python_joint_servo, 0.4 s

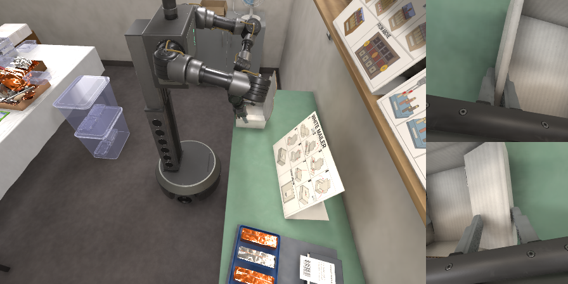R joints 84 15 -123 120 -54 -45 6, 435 -95 65, 37 17 -91, 5 -99 -16, 47. L joints 79 8 -123 110 -63 -43 8, 448 98 26, 38 -1 -92, -3 -100 0, 9. Torso joints 811. Base. Camera 339 -1091 978, -7 65 -75, 100 8 -2
right.servo_j([1.464, 0.263, -2.144, 2.089, -0.947, -0.782, 0.103])
right.gripper.move(0.047)
left.servo_j([1.388, 0.147, -2.149, 1.911, -1.104, -0.753, 0.146])
left.gripper.move(0.009)
torso.move(0.811)
base.move(0.000, 0.000, 0.000)

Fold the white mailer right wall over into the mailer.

right.servo_j([1.441, 0.088, -2.203, 1.946, -1.119, -0.712, 0.308])
right.gripper.move(0.039)
left.servo_j([1.384, 0.149, -2.149, 1.901, -1.098, -0.746, 0.138])
left.gripper.move(0.006)
torso.move(0.809)
